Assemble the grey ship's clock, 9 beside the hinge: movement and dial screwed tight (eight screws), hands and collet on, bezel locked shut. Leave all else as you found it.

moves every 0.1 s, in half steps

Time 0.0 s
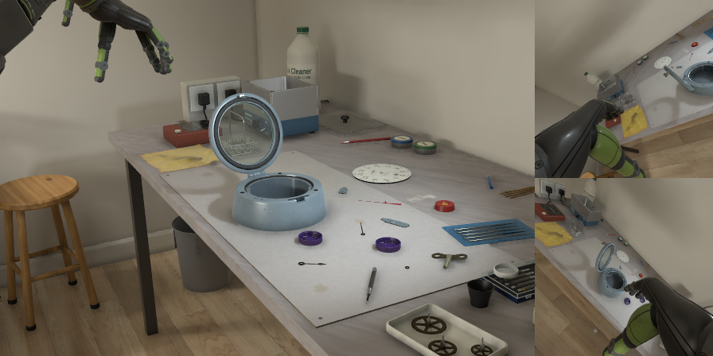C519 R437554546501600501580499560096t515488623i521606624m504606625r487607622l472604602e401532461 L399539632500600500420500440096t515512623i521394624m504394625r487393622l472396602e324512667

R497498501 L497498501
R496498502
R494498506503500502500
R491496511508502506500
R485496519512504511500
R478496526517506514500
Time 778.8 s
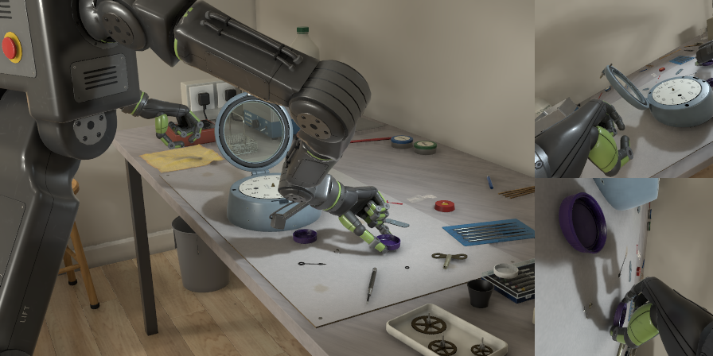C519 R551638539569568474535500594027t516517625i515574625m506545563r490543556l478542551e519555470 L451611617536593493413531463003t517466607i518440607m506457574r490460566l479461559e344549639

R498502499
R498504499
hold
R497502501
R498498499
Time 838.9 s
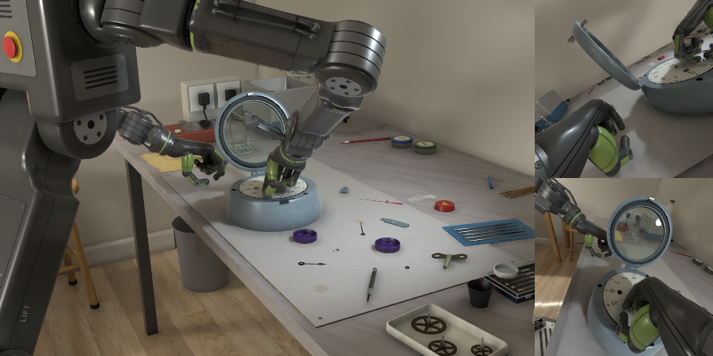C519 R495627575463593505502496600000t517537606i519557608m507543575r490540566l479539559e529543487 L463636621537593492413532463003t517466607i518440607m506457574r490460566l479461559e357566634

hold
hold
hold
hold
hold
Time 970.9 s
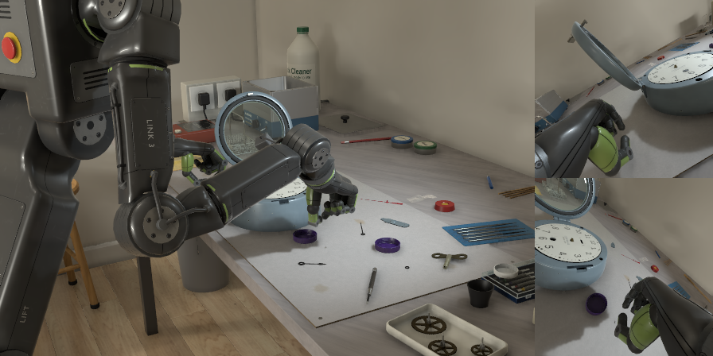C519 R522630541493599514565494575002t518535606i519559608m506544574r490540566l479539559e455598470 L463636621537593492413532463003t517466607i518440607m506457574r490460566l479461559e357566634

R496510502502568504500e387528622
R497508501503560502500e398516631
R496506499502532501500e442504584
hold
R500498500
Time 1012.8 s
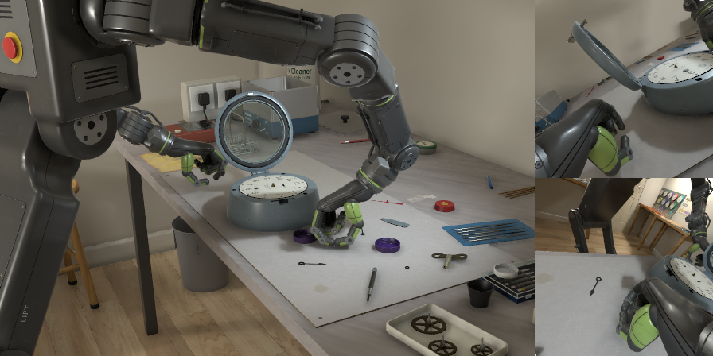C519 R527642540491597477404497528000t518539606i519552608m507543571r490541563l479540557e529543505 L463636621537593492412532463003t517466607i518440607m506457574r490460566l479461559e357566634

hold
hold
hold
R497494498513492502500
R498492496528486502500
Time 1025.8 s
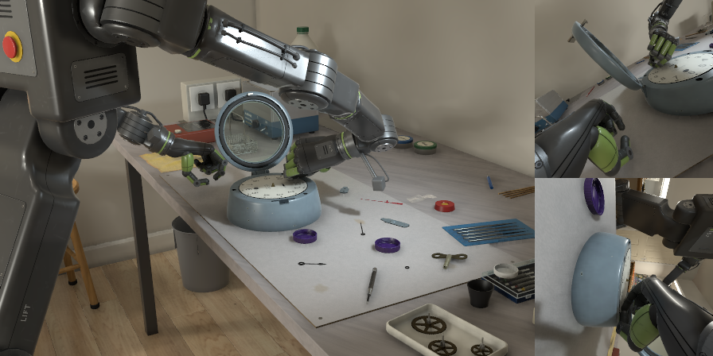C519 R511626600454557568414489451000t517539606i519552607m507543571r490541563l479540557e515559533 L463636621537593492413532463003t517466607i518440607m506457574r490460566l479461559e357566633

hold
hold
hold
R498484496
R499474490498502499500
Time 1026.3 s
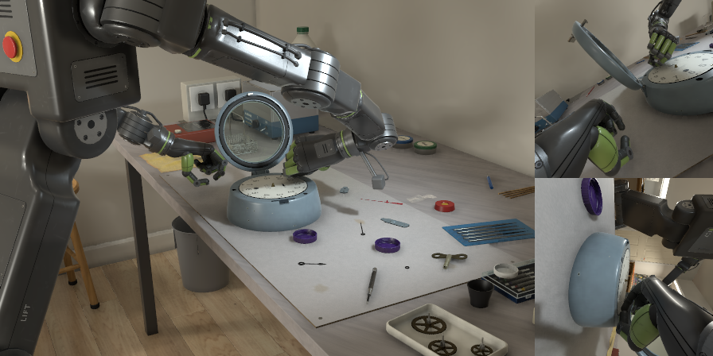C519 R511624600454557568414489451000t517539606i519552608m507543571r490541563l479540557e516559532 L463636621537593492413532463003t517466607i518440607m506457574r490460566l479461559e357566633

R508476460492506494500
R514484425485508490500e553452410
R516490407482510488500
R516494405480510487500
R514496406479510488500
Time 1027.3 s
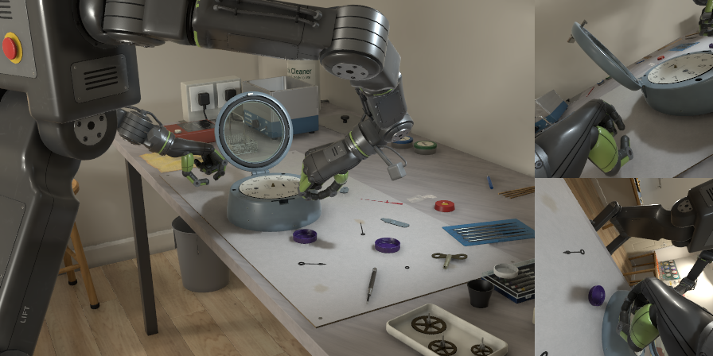C519 R520624557481587546404494471000t517539606i519552608m507543571r490541563l479540557e530538491 L463636621537593492412532463003t517466607i518440607m506457574r490460566l479461559e357566634

R513516477467508492500
R512518482465506491500
R512518482464508493500
R512516482465508491500
R512518482465508491500e499496540
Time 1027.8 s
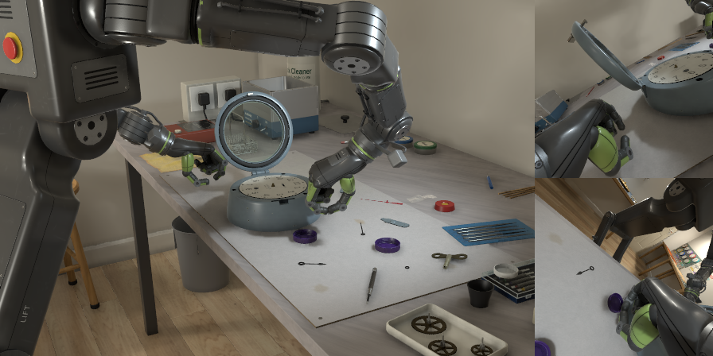C519 R525630551489598516402493481000t517539606i519552608m507543571r490541563l479540557e531538497 L463636621537593492412532463003t517466607i518440607m506457574r490460566l479461559e357566634

R512518482465508491500
R513518484467508492500
R512520482467508492500
R511522481465508491500
R511522483468506491500
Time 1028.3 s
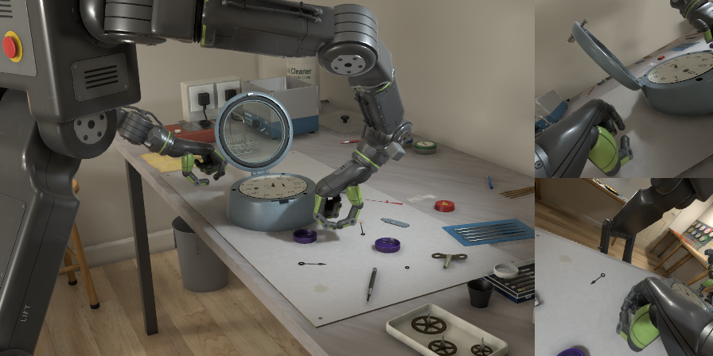C519 R529636545497599485401495491000t517539606i519552608m507543571r490541563l479540557e530540509 L463636621537593492412532463003t517466607i518440607m506457574r490460566l479461559e357566633

R508524488476504493500
R504524491486504496500e490532522
R499522494494502498500e491530511
R497520498498500499500
R498510499
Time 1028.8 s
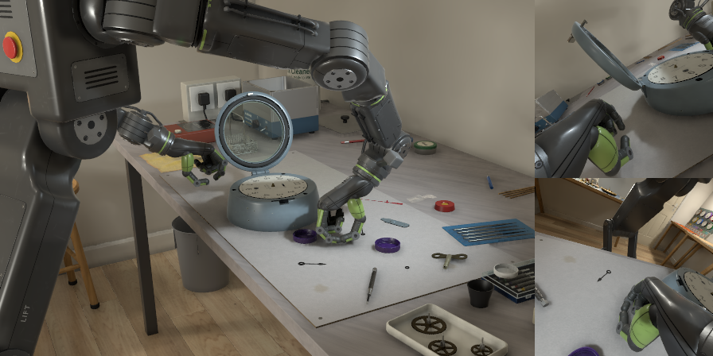C519 R530643543499597475400497493000t517539606i519552608m507543571r490541563l479540557e527547515 L463636621537593492412532463003t517466607i518440607m506457574r490460566l479461559e357566634

R500502500
hold
hold
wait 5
R498500499
hold
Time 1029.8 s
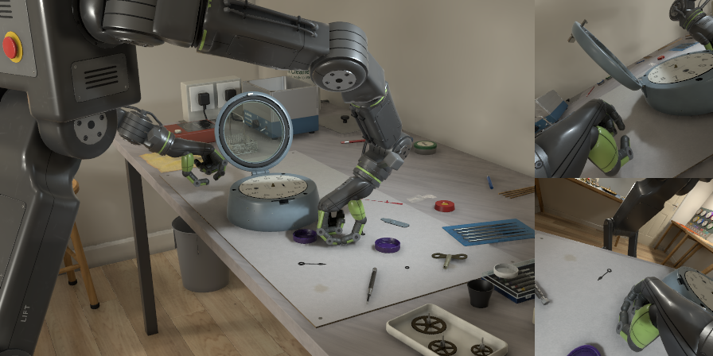C519 R530643543499597475400497493000t517539606i519552608m507543571r490541563l479540557e527547515 L463636621537593492413532463003t517466607i518440607m506457574r490460566l479461559e357566634

hold
hold
Ri499501500m500500502r500500502l500500501
Rt500499500i500502500l500500502
Rt500497500i499505500m500500502r500500502
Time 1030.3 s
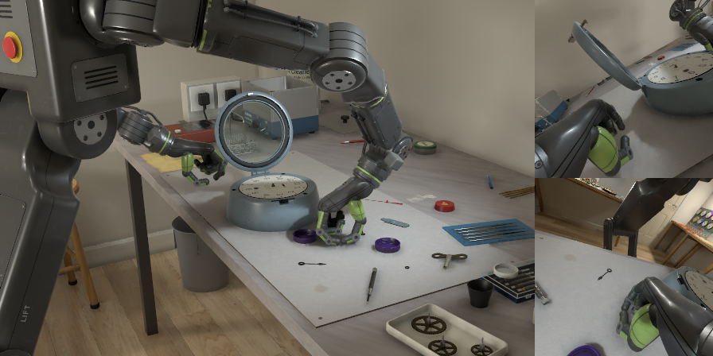C519 R530643543499597475400497493000t517539606i519554608m507543573r490541564l478540558e527547515 L463636621537593492412532463003t517466607i518440607m506457574r490460566l479461559e357566634

Rm499500502r500500502
Rl500499501
hold
Ri500501500
hold
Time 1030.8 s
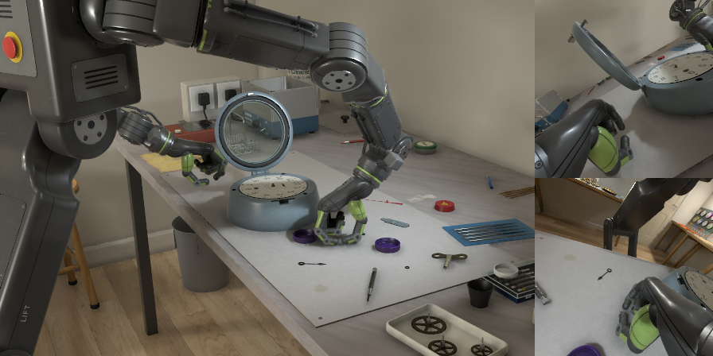C519 R530643543499597475400497493000t517536606i519557608m506543574r490540566l478539559e527547515 L463636621537593492412532463003t517466607i518440607m506457574r490460566l479461559e357566634

Rl501500500
hold
hold
hold
hold
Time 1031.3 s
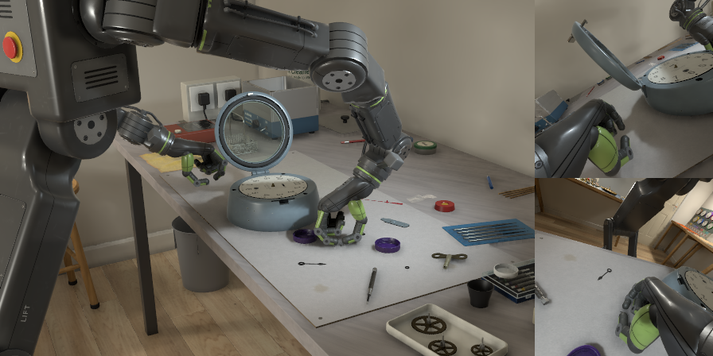C519 R530643543499597475400497493000t517536606i519558608m506543574r490540566l479539559e527547515 L463636621537593492413532463003t517466607i518440607m506457574r490460566l479461559e357566634

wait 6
R498498499
hold
hold
R497498501
hold
hold
hold
R498500499
hold
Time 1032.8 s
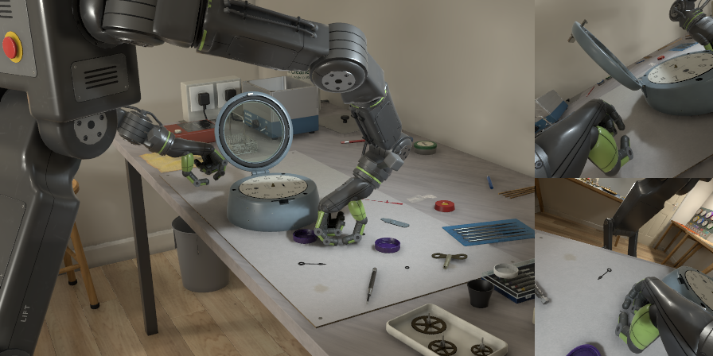C519 R530643543499597475400497493000t518537606i519558608m506543574r490540566l479539559e527548515 L463636621537593492413532463003t517466607i518440607m506457574r490460566l479461559e357566634

hold
hold
Rt500500501
hold
hold
R497498498t500499501
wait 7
R498498496501500498500
hold
R498498499499500497500
hold
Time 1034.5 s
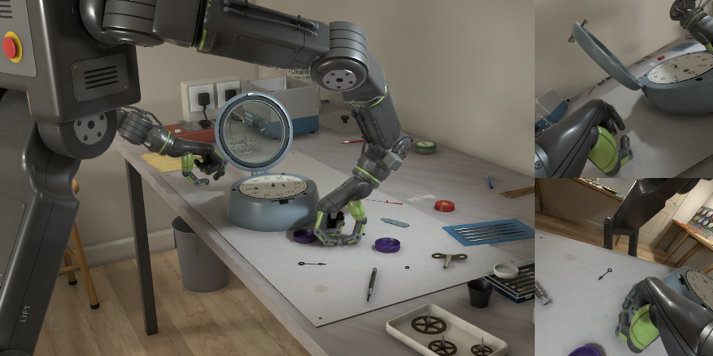C519 R530643543500597475400498493000t518536606i519558608m506543574r490540566l479539559e527547515 L463636621537593492413532463003t517466607i518440607m506457574r490460566l479461559e357566634

hold
hold
hold
hold
Rt499499501
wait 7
Rt500504500i500495500
hold
Rt500504500i500495500
Rt500504500i500496500
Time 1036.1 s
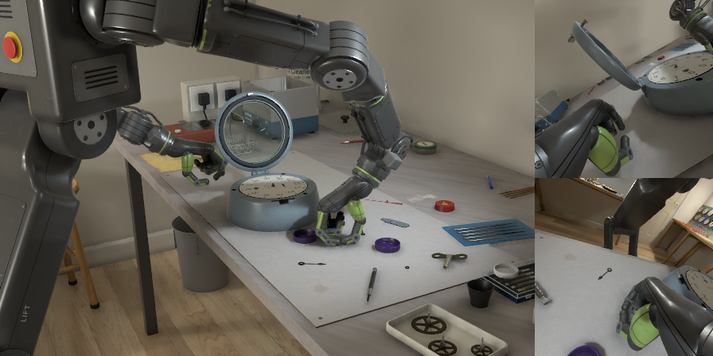C519 R530643543500597475400499493000t518540607i519554608m506543574r490540566l479539559e527547515 L463636621537593492412532463003t517466607i518440607m506457574r490460566l479461559e357566634

Rt500499500i500499500
R497500501t500501499i500497499m500501499r500500499l500500499
Rt500502498m500500498r500500497l500500498
Rt500502499m500500497l500500498
Rm500500497r500500497l500500498
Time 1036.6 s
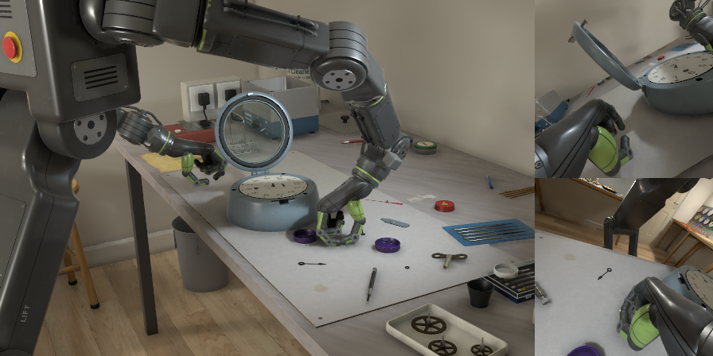C519 R530643543500597475400499493000t518540606i519552608m506543572r490540564l479539558e527547515 L463636621537593492413532463003t517466607i518440607m506457574r490460566l479461559e357566634

hold
Rl500501499
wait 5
Rt500501499i500499499
R498498499t499500500i500499500
Rt500495500i499506500m500500501r500500501l500500501
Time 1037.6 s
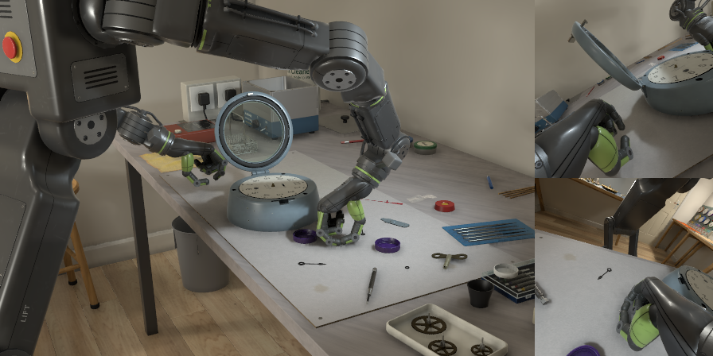C519 R530643543500597475400498493000t517540606i519552608m506543570r491540562l479540556e527547515 L463636621537593492413532463003t517466607i518440607m506457574r490460566l479461559e357566634

Rt500496500m500500502r500500502l500500502
Rm500500502
Rm500500502r500500502
Rl500499501
hold
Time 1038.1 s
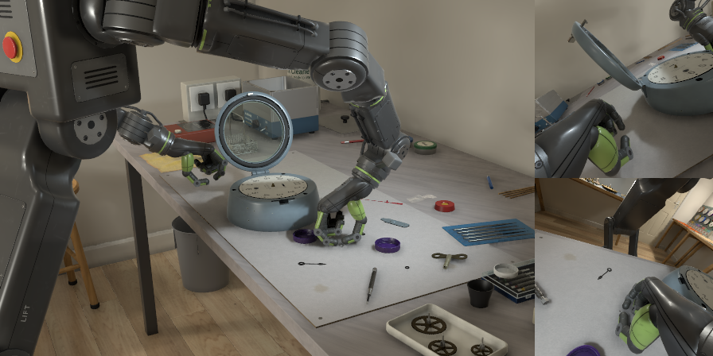C519 R530643543500597475400499493000t517536606i518558608m506543573r491540565l478540558e527547515 L463636621537593492413532463003t517466607i518440607m506457574r490460566l479461559e357566634

hold
hold
R499496497
R498496496501500503500
R498496496m500500501
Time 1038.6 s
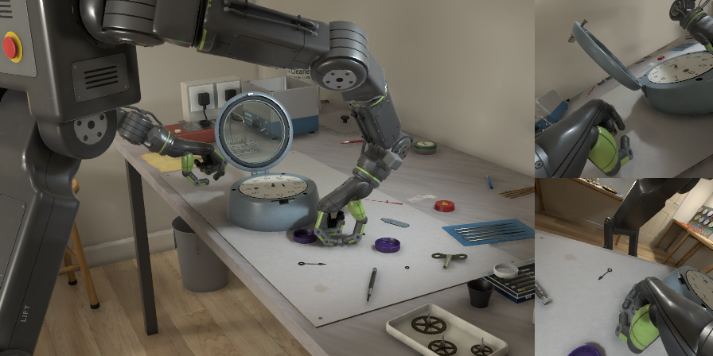C519 R530643543499597475400498493000t517536606i518558608m506543573r491540565l478539559e527547515 L463636621537593492413532463003t517466607i518440607m506457574r490460566l479461559e357566634

R498498496
Rr500500501l501500501
hold
R498498499
Rm500500501
R498498499
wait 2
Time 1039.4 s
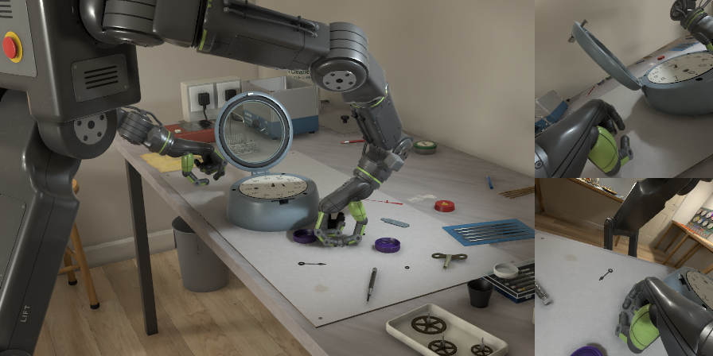C519 R530643542499597475400497493000t518536606i518558608m506543574r491540566l479539560e527547515 L463636621537593492413532463003t517466607i518440607m506457574r490460566l479461559e357566634

hold
hold
hold
Rt500500501
R497498501
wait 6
Rt500504500i501495500
R498500499
Rt500504500i501494499
Rt499503500i500496499
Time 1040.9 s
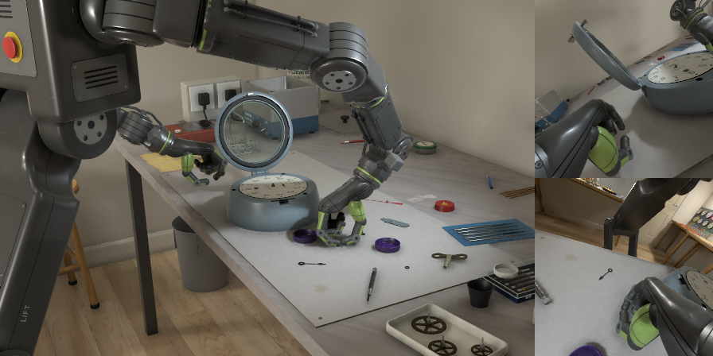C519 R531643542499597475400497493000t518540606i519553608m506543574r491540566l479539560e527547515 L463636621537593492413532463003t517466607i518440607m506457574r490460566l479461559e357566634

Rt499503500
Rt500499500i500499500
Rt500500499i500498499m500500498r499500499l500500499
Rt500501499i501497498r499500498l500500498
Rm500500497r500500497
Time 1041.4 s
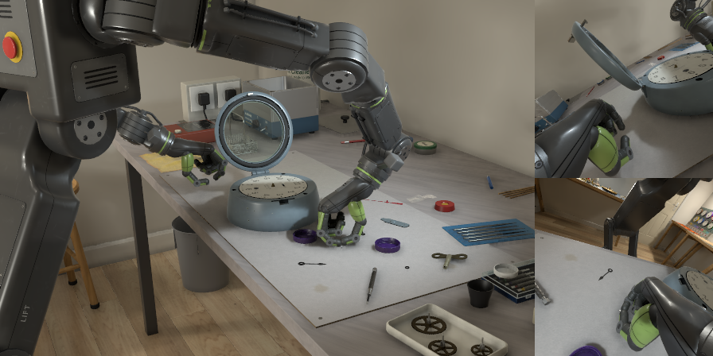C519 R530643542499597475400497493000t518540606i519552608m506543572r490540564l479539558e527547515 L463636621537593492413532463003t517466607i518440607m506457574r490460566l479461559e357566634

Rl500500498
Ri500498499
Rm500501499r500501499
hold
hold
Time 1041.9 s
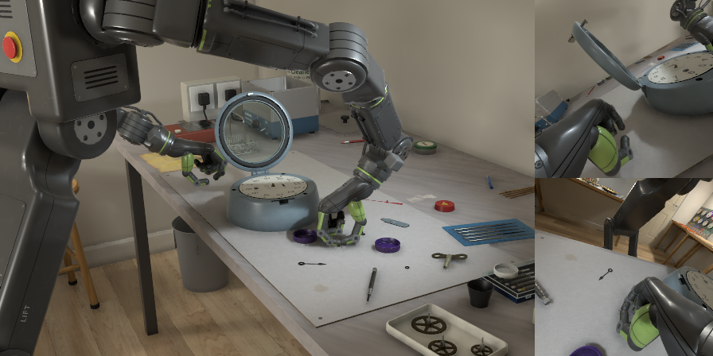C519 R530643542499597475400497493000t518540606i519552608m506544570r490541562l479539557e527547515 L463636621537593492413532463003t517466607i518440607m506457574r490460566l479461559e357566634

hold
hold
hold
Rt500501500i500499499
R498496499t500499500i500502499m500500502r500499501l500500501
Rt500497501i500505500r500499503l500500502
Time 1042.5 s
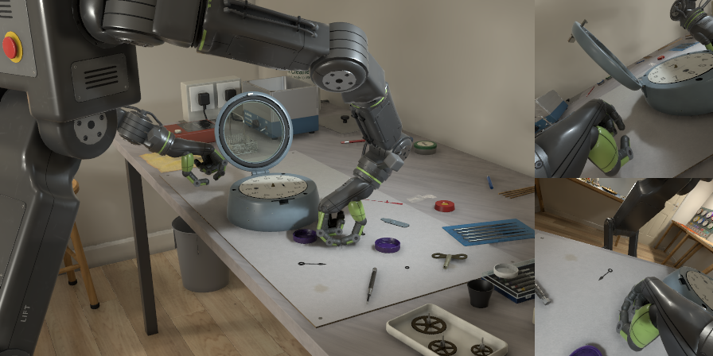C519 R530643542499597475400497493000t518540606i519554607m507544571r490540563l478539557e527547515 L463636621537593492412532463003t517466607i518440607m506457574r490460566l479461559e357566634

Rt500496500i499505500m500500502
Rm500500502l500500502
Rt500498500r500500501
Rm500500502
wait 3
R498498499500512500500
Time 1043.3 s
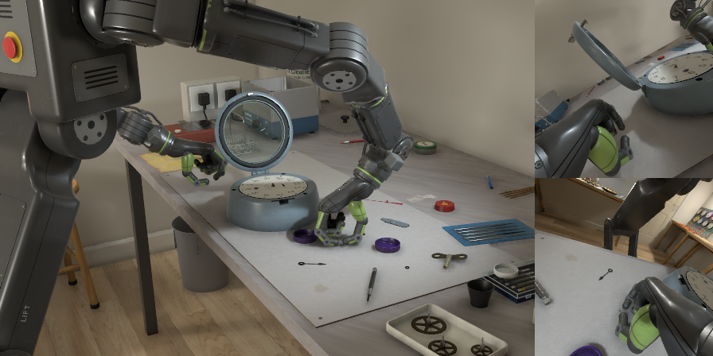C519 R531643542499597475400497493000t518536606i518558608m507544575r490540566l478539560e527547515 L463636621537593492413532463003t517466607i518440607m506457574r490460566l479461559e357566634

R499496497500522500500
R502496494499526502500
R499496494501524503500
R499498497502516501500
R498498499
